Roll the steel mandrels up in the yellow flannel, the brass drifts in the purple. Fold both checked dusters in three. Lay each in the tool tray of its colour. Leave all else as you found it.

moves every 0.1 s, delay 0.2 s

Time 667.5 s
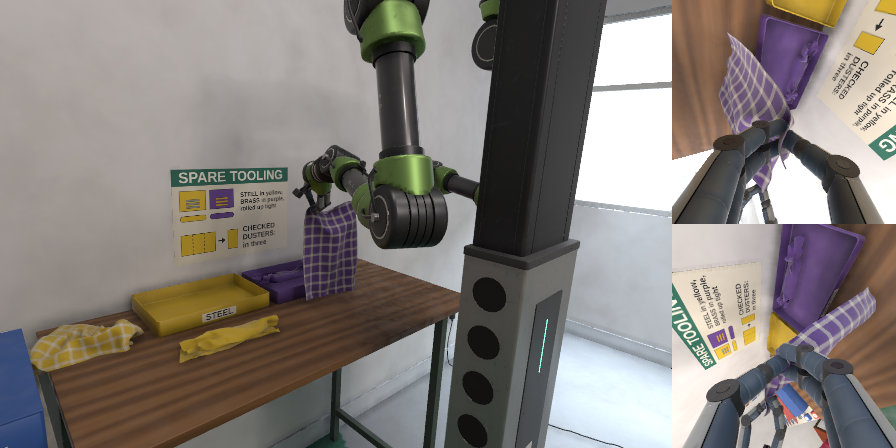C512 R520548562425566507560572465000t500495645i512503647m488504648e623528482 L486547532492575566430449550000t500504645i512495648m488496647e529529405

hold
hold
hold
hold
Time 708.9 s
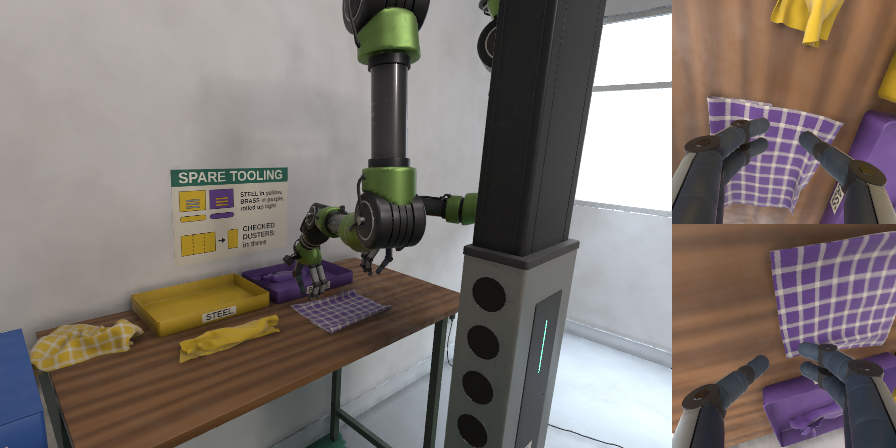C512 R534601555475597504426483435030t500476645i512523646m488524647e613535505 L485606516504600504431500572030t500524645i512477646m488477646e525534422

R498502498503480496500 L503502498
R498503497504480496500 L503502498
R498503497504479496500 L503502498
R498503497504479496500 L503502498499501501500
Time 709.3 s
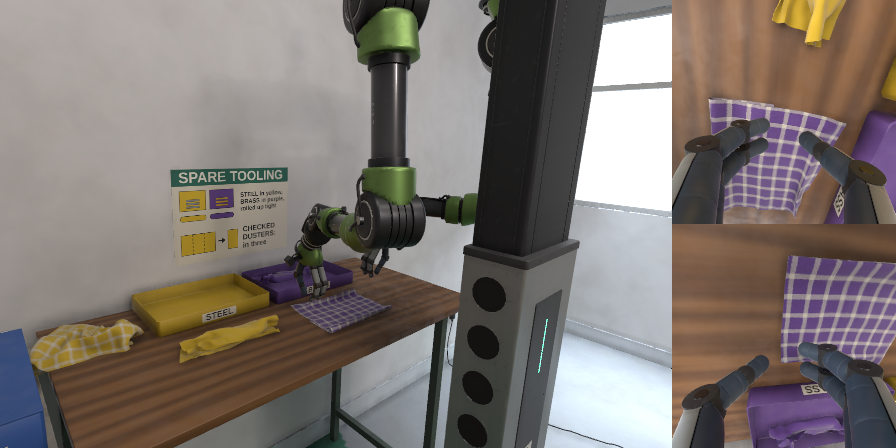C512 R533602555480598501440489421030t500476645i512523646m488524647e613535506 L485607515503600503431500573030t500524645i512477646m488477646e525534421

R498503497504478497500 L503503499
R497504496504478497500 L503503499
R497504496504477497500 L503503499
R497504496504477496500 L503503499
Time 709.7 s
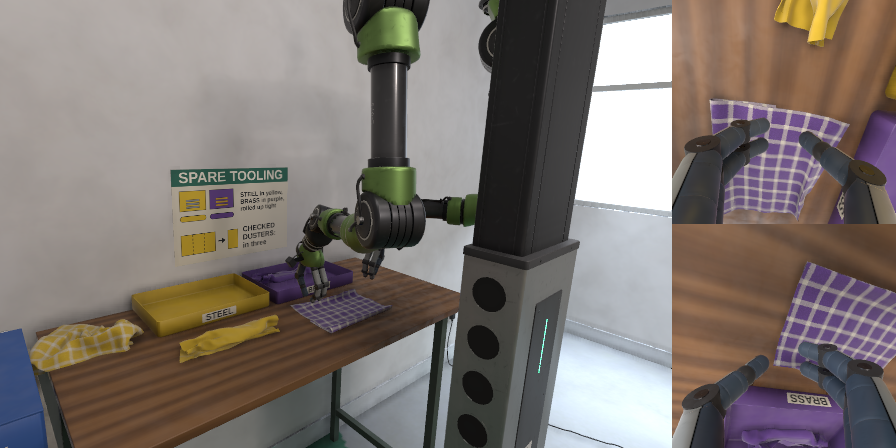C512 R533604554484599501463495407030t500476645i512523646m488524647e614534506 L486608515503600502432500573030t500524645i512477646m488477646e525534421

R498504496504477496500 L503503499
R497505496505477495500 L503503499499500501500
R497505496505476495500 L504503499
R497505496505475495500 L504504499
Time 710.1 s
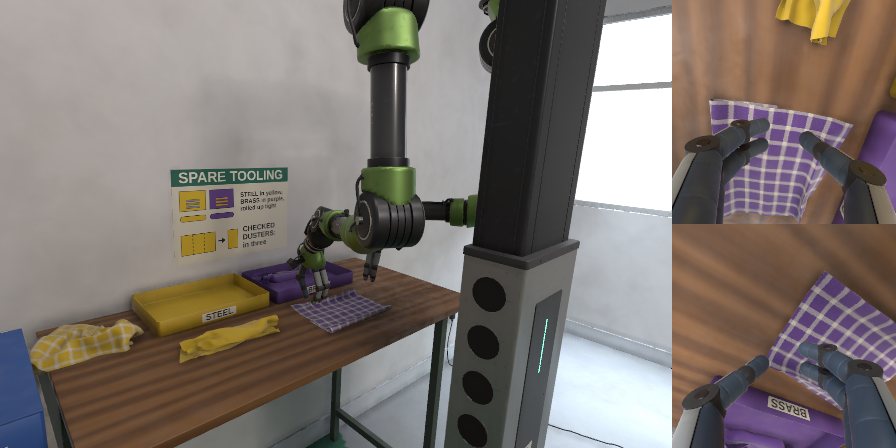C512 R532605553489599502487500401030t500476645i512523646m488524647e616534506 L487609515502600502432500573030t500524645i512477646m488477646e524534421

R497505497504475494500 L503504499500501501500
R497505497504475494500 L503504499
R496506496503476494500 L503504499
R496507496502476495500 L503504500
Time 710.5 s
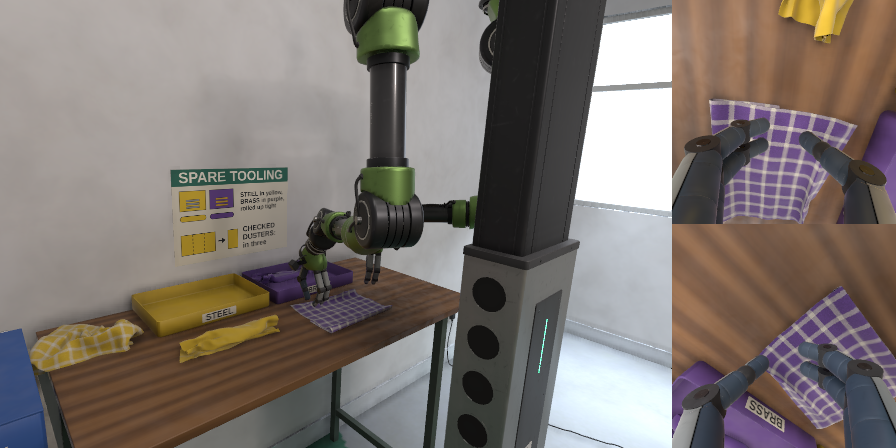C512 R531607552494600504512505401030t500476645i512523646m488524647e616534506 L488611515501600501432500574030t500524645i512477646m488477646e524534421

R497508496500477495500 L503504500499500500500
R497508496499477496500 L503504500
R497509497498478497500 L503504500499501500500
R496510497497478499500 L503504499
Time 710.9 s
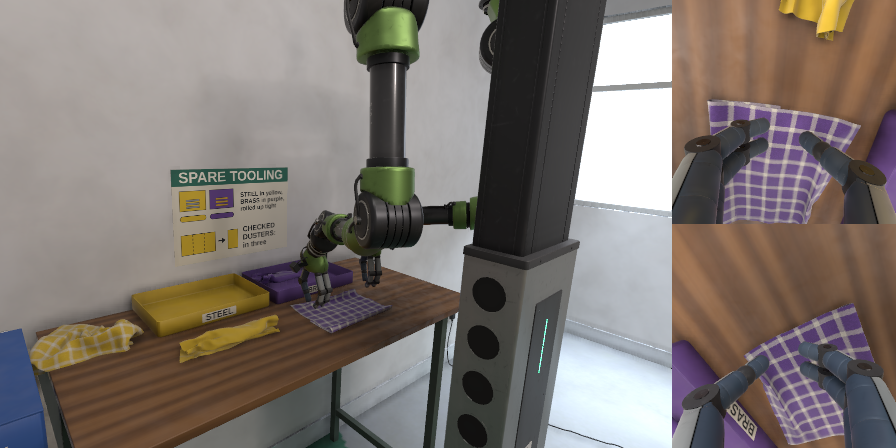C512 R529610551500600504540504409030t500476645i512523646m488524647e616534506 L489612515501600501433500574030t500524645i512477646m488477646e524534422

R497509497497480500500 L503503499500501501500
R497508497497483500500 L503503499
R498507497498487500500
R499505498499491501500 L502502500
